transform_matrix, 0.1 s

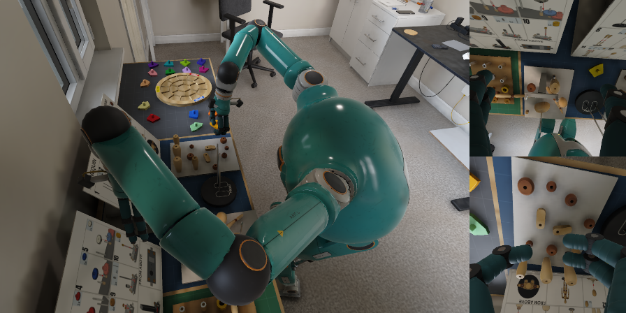R 415 -147 128, 17 10 -98, -52 86 0, 32, tips 0 -25 130, 12 24 131, -12 24 131. L 499 322 289, 0 0 -100, 36 -93 0, 126, tips 0 75 145, 12 -74 147, -12 -74 147. Base. Camera 258 621 822, 7 -68 -73, -99 -14 4
right matrix: -0.838 -0.517 0.172 0.415 -0.508 0.856 0.099 -0.147 -0.198 -0.005 -0.980 0.128; gripper: 0.032; thumb: 0.000 -0.025 0.130; index: 0.012 0.024 0.131; middle: -0.012 0.024 0.131
left matrix: 0.934 0.357 0.002 0.499 0.357 -0.934 0.003 0.322 0.003 -0.002 -1.000 0.289; gripper: 0.126; thumb: 0.000 0.075 0.145; index: 0.012 -0.074 0.147; middle: -0.012 -0.074 0.147
base: 0.000 0.000 0.000

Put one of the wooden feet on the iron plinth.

right matrix: -0.838 -0.517 0.175 0.421 -0.507 0.856 0.104 -0.144 -0.203 -0.002 -0.979 0.076; gripper: 0.033; thumb: 0.000 -0.025 0.129
left matrix: 0.934 0.357 0.001 0.499 0.357 -0.934 0.003 0.322 0.002 -0.002 -1.000 0.289
